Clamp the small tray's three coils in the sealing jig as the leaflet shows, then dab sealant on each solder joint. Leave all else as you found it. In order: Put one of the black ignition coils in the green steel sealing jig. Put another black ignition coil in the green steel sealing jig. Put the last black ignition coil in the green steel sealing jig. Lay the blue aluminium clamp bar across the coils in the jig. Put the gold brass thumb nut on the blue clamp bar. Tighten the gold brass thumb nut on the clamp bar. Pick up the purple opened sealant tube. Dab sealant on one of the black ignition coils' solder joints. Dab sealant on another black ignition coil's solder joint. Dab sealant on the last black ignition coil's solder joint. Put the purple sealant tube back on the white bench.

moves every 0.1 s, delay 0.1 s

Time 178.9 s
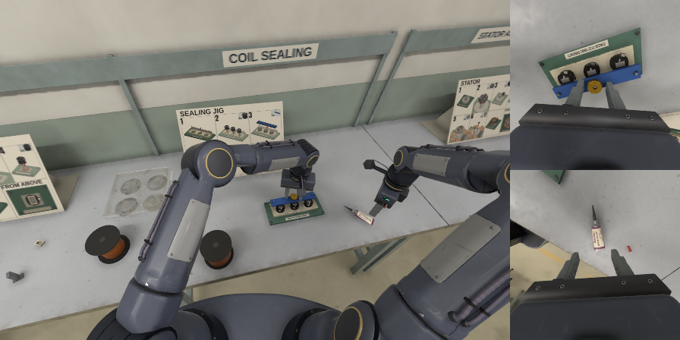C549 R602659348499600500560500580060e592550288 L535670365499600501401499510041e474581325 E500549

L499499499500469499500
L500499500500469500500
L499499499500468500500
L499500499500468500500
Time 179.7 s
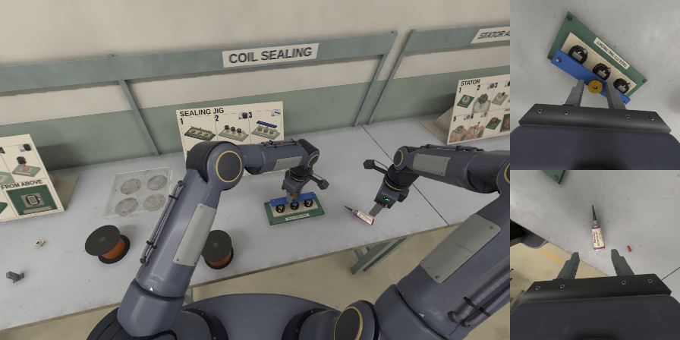C549 R602659348499600500560500580060e592550288 L535670365499600500428499430041e478578322 E500549

L499499499500469500500
L499499499500468500500
L499499499500468500500
L499499499501469500500
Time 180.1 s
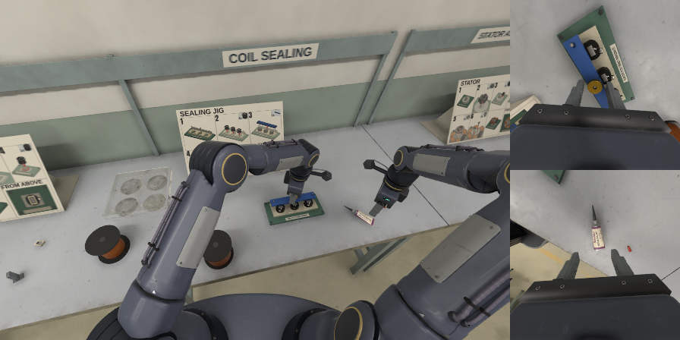C549 R602659348499600500560500580060e592550288 L535670365499600499472499404041e481576320 E500549

L499499499501468500500
L500499499500468499500
L499499499500469499500
L499499500500469500500
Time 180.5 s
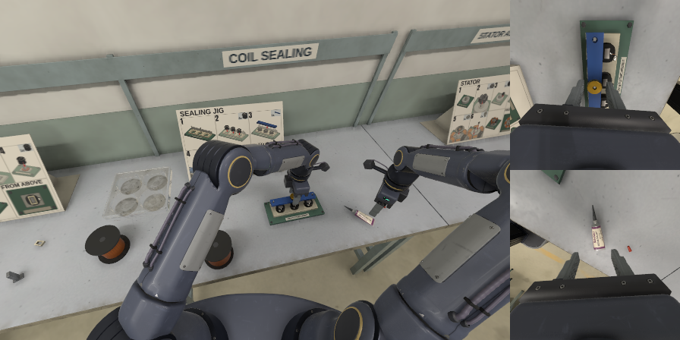C549 R602659348499600500560500580060e592550288 L535670365500600500519500402041e483575319 E500549

L499499499500469500500
L499499499500468500500
L499499499500469500500
L499499499500469500500
